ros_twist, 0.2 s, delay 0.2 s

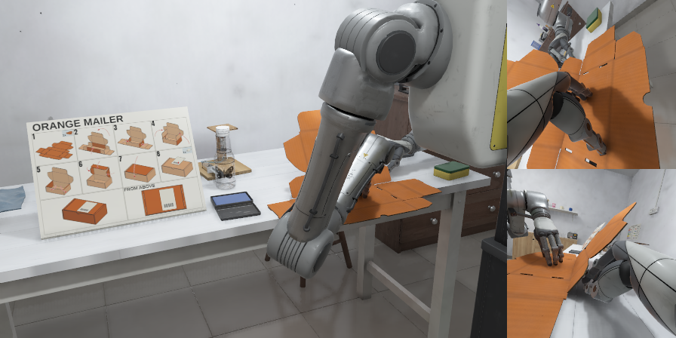R 595 -157 773, -36 62 -70, 28 79 55, 0, tips 18 45 133, 26 56 136, 6 53 134, -11 54 131. L 450 26 766, 18 10 -98, -57 82 -2, 95, tips 10 3 135, 24 -108 136, 6 -109 136, -11 -110 131. Base. Camera -555 670 1263, 89 -31 -32, -34 -94 -3

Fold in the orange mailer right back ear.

right_twist: {linear: {x: -0.047, y: -0.013, z: 0.018}, angular: {x: -0.01, y: -0.12, z: 0.00}}
right_gripper: {position: 0.000}
right_thumb: {thumb_x: 0.000, thumb_y: 0.000, thumb_z: 0.000}
right_index: {index_x: 0.000, index_y: 0.000, index_z: 0.000}
right_middle: {middle_x: 0.005, middle_y: -0.001, middle_z: -0.001}
right_ring: {ring_x: 0.000, ring_y: 0.000, ring_z: 0.000}
left_twist: {linear: {x: 0.000, y: 0.002, z: 0.000}, angular: {x: 0.00, y: 0.00, z: 0.00}}
left_gripper: {position: 0.079}
left_thumb: {thumb_x: 0.000, thumb_y: -0.030, thumb_z: 0.005}
left_index: {index_x: 0.000, index_y: 0.012, index_z: 0.004}
left_middle: {middle_x: 0.000, middle_y: 0.011, middle_z: 0.000}
left_ring: {ring_x: 0.000, ring_y: 0.000, ring_z: 0.000}
cmd_vel: {linear: {x: 0.000, y: 0.000}, angular: {z: 0.00}}
